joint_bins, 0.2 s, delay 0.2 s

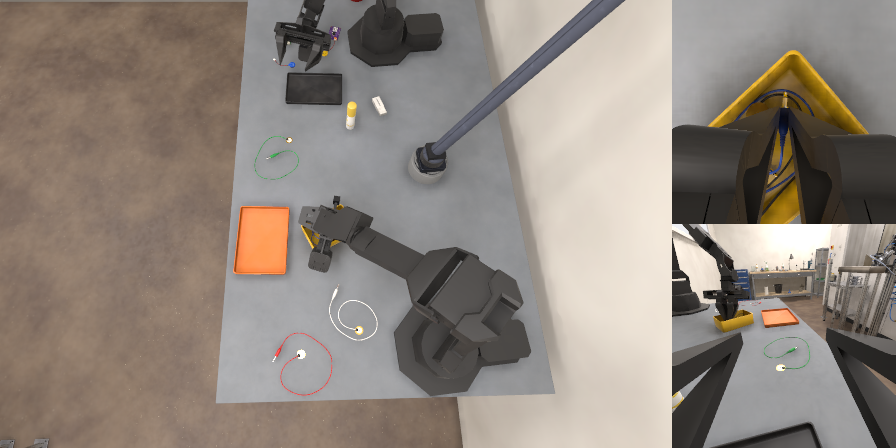R joints 4 3 150 110 76 23, 340 -262 144, 34 94 -6, 94 -34 4, 66. L joints 48 13 116 26 45 98, 273 141 25, -13 -31 -94, -93 38 1, 6. Camera 316 414 847, -5 -31 -95, -99 11 2

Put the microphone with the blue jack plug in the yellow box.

128 128 128 128 128 128 255 128 128 128 128 128 128 83
